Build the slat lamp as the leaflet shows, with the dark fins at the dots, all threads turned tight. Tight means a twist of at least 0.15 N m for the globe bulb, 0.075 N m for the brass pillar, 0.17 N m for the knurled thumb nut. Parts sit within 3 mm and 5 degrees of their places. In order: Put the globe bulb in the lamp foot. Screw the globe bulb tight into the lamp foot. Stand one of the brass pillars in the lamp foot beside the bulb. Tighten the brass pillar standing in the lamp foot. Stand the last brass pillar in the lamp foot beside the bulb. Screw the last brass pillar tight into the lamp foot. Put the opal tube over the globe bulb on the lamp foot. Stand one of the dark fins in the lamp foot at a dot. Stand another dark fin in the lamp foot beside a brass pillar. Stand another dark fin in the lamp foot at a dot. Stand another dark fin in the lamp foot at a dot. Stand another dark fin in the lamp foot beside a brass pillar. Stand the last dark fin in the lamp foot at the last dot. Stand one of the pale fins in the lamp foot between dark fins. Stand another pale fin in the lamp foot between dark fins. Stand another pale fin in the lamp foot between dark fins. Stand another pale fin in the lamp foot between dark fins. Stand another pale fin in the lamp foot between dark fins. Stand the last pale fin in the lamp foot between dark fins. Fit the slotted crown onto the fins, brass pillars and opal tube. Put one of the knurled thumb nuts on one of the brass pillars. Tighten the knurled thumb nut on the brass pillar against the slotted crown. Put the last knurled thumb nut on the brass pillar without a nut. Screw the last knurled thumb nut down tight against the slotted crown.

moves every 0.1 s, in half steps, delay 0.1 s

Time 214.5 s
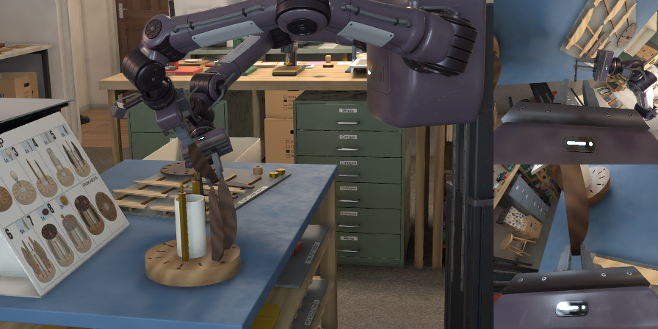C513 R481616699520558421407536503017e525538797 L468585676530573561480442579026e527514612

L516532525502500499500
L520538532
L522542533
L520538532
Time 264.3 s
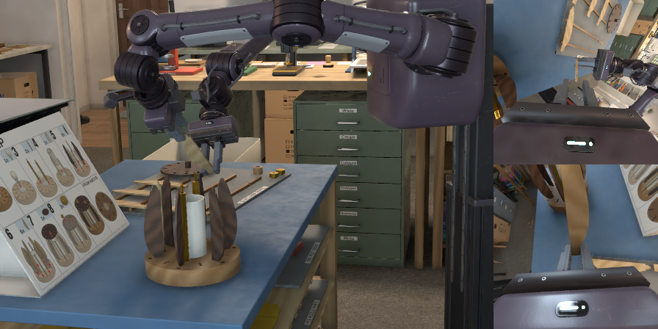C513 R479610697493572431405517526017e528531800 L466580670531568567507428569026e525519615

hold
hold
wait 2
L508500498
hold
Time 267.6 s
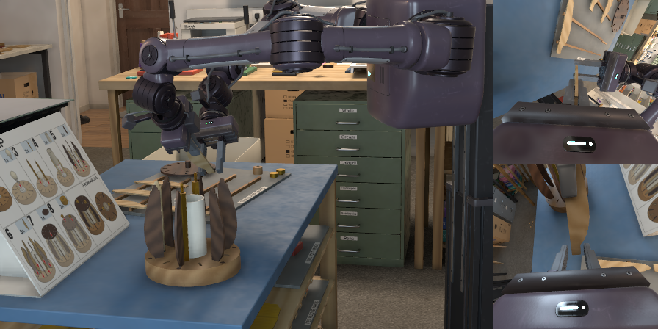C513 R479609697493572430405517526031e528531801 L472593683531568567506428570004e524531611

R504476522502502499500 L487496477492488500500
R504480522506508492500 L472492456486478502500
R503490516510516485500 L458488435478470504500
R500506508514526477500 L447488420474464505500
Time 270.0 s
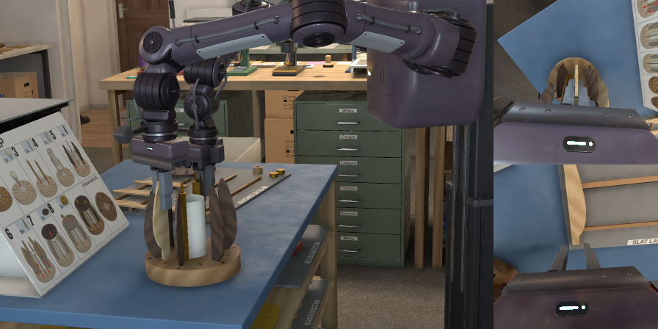C513 R475626703499600500544500590031e507530764 L460605614500600500429500570004e532517599

hold
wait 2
L503498503
hold
L503498503
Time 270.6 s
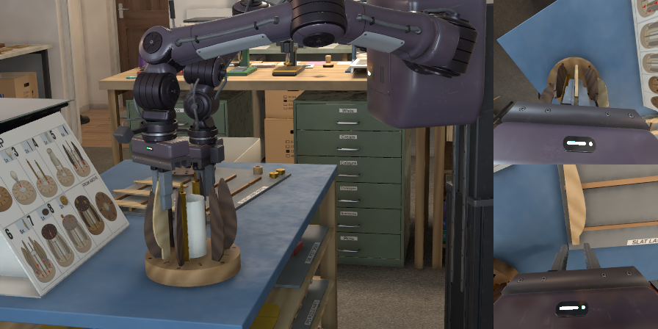C513 R475626703500600500544500590031e507530764 L460605614500600500429500570004e532518599

hold
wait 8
L504500501
L504504501
L504508501
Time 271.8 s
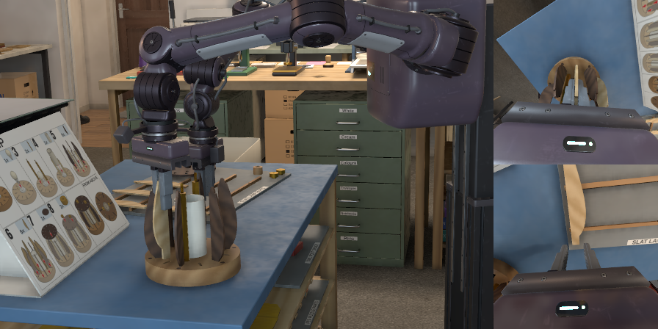C513 R475626703500600500544500590031e507530764 L460605614500600500429500570004e532518599

L502508501
L502508501
L502508501
L504508501
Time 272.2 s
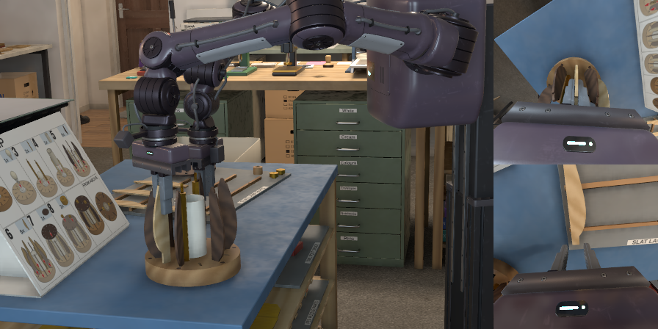C513 R475626703500600500544500590031e507530764 L460607614500600501429500570004e531519599

L504510501
L502508501
L502508501
L504508501
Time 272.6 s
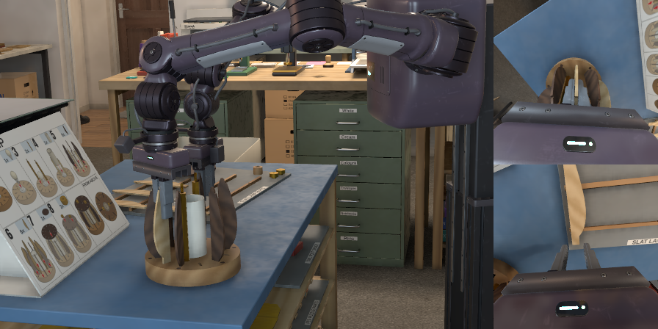C513 R475626703500600500544500590031e507530764 L460609614500600501429500570004e531520599

L504508501
L502508501
L502506501
hold
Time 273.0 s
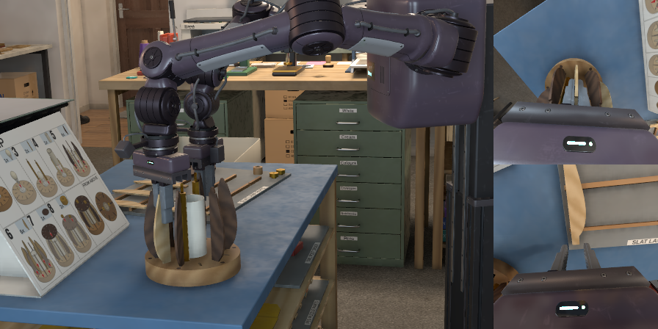C513 R475626703500600500544500590031e507530764 L460611614500600501429500570004e531521599

hold
hold
R502504501 L504498501500500500510
R501512502 L504498501500500500505
R501524502
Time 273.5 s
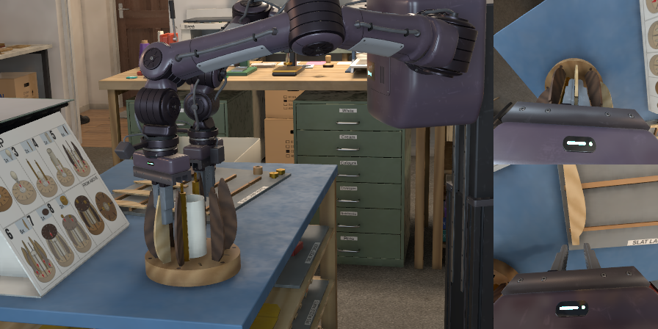C513 R475627703500600500544500590031e507530764 L460612614500600500429500570004e531521599

R501534502
R502538501
R502534501e496512487
R502522499e497510488
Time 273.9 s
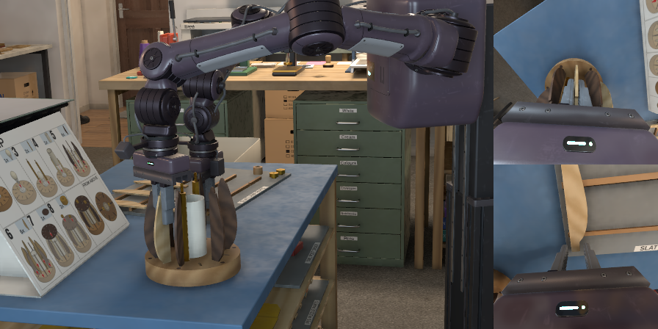C513 R475635703500600500544500590031e507534763 L460612614500600500429500570008e531521599

R502510499500500500469e497508490
R502504501
hold
hold
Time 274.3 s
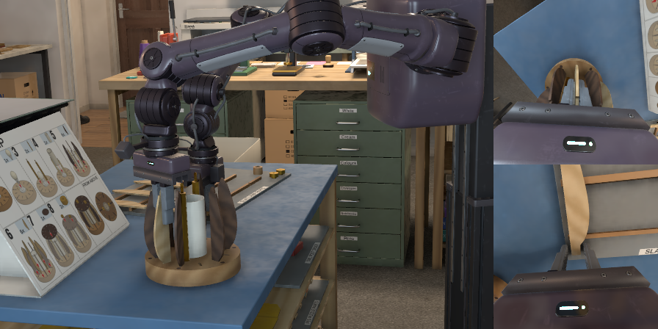C513 R475637703500600500544500590030e506535762 L460612614500600501429500570008e531521599

hold
hold
L502498499
R502492501 L499496496
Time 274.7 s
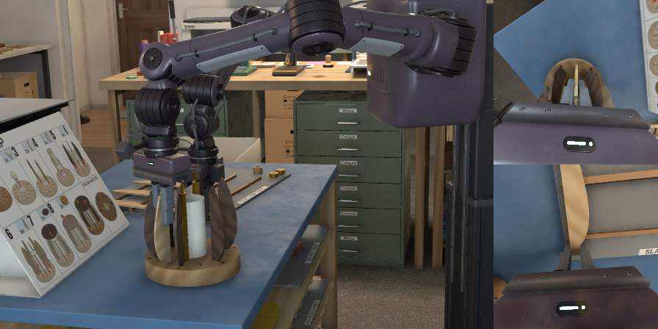C513 R475637703500600500544500590017e506535762 L460612614500600500429500570008e531521599

R502486501 L493490492
R502472499498498499500 L482480480
R502462499495490497500 L473472471
R504460499491476497500 L470472469
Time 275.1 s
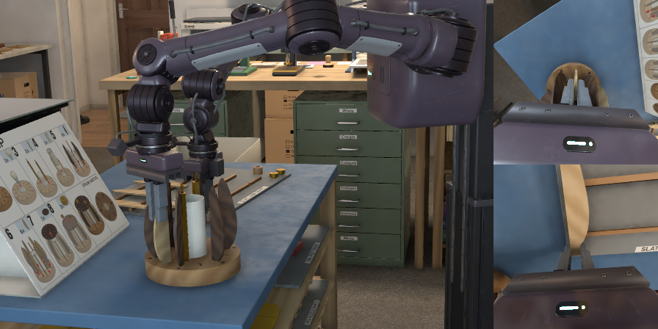C513 R475633703500600499542501591017e507533763 L456609611500600501429500570008e530521601

R503462497484460494500 L472470475501504502518
R503468495475448493500 L479460492506508505500
R505474494471440494500 L486450508512514507500
R507476494468438497500 L491436528522520510500
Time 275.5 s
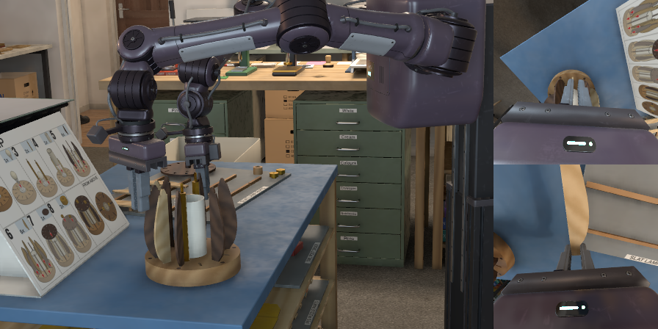C513 R475625702508599486511514599017e509529769 L449601607498600504432496574008e526521609

R505474494465438500500 L495426547529526512500
R504474493464440504500e509490518 L508432569531526512500
R504476493462440507500e507496517 L522442589530524510500
R507476494461442509500e507502517 L532454603531522506500
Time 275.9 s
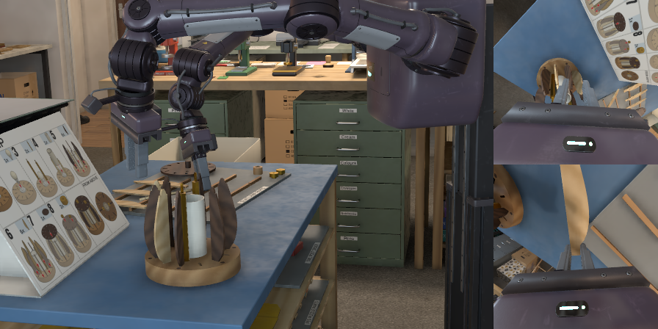C513 R475620700518592466465538585017e511527775 L449586619492596526448474582026e530515604

R505474494460444512500 L537466612531520499500
R503474495456446515500 L538478616533518490500e494504508
R503476495455448517500 L540484613535518485500e485508521
R505474494454450522500 L543490610538518480500e479518529
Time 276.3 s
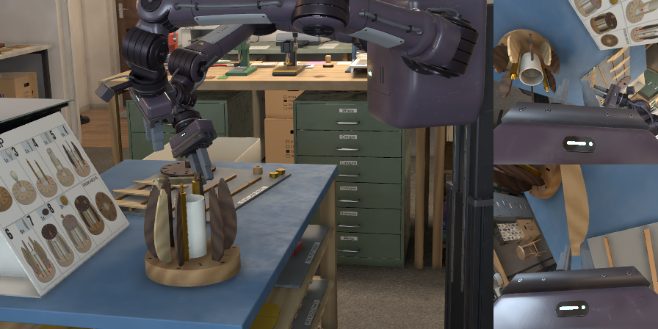C513 R476615698528580448431555547017e513527780 L456579644500587549460455580026e533513599

R505474494455452524500 L545496603537518479500
R503474495457458525500 L543500583532516480500
R505478494463464521500 L538500564525512484500
R503484497475476516500 L526500540516506491500
